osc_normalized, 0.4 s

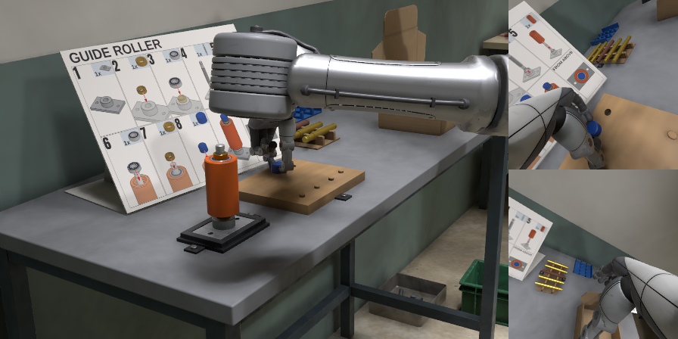R 609 -160 325, 0 0 -100, 98 -18 0, 104, tips 9 -10 133, 25 112 135, 7 113 135, -11 113 131. L 640 173 24, -7 3 -100, -93 35 7, 20, tips 15 -25 122, 17 -76 123, 7 -47 80, -11 -43 71. Camera -243 1112 446, 67 -67 -31, -71 -70 -4

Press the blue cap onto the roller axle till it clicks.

[0.000, 0.000, 0.000, 0.000, 0.000, 0.000, -1.00, 0.000, 0.000, 0.000, 0.000, 0.000, 0.000, 0.000, 0.000, 0.000, 0.000, 0.000, 0.000, 0.000, -0.001, -0.003, 0.000, 0.000, 0.000, 0.75, 0.008, -0.032, 0.000, 0.006, 0.032, 0.000, 0.000, 0.000, 0.000, 0.000, 0.000, 0.000]
